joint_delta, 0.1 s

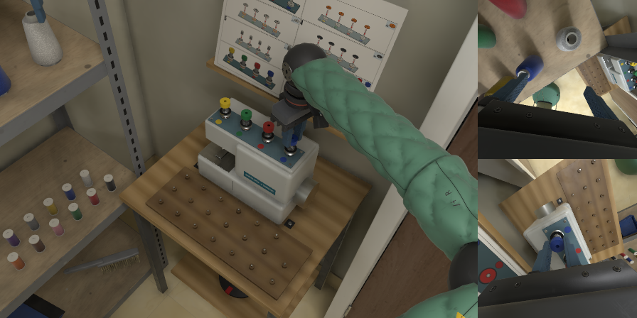R joints 116 61 -121 86 103 -82 167, 830 -557 973, 0 0 -100, -55 83 0, 24. L joints 120 14 -104 64 -62 97 -132, 901 -9 1260, 0 0 -100, 0 -100 0, 110. Torso joints 585. Camera 178 -373 1715, 63 -6 -78, -7 -100 2

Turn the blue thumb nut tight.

R499500500499501500494515
